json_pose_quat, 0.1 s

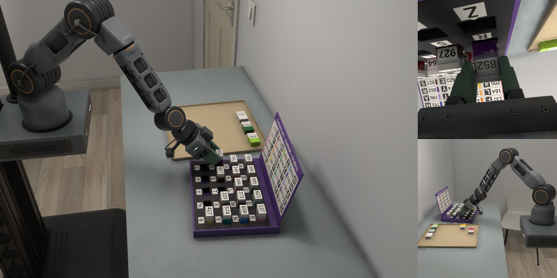R 575 -242 77, 68 -8 -72, 10 99 -1, 33. Base. Camera 383 -1138 804, 15 79 -59, 98 -18 2
{"arm": {"position": [0.575, -0.242, 0.077], "rotation": [0.371, 0.047, 0.927, -0.023], "gripper": 0.033}, "base": [0.000, 0.000, 0.000]}

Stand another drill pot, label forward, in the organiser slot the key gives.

{"arm": {"position": [0.575, -0.242, 0.071], "rotation": [0.371, 0.047, 0.927, -0.024], "gripper": 0.029}}
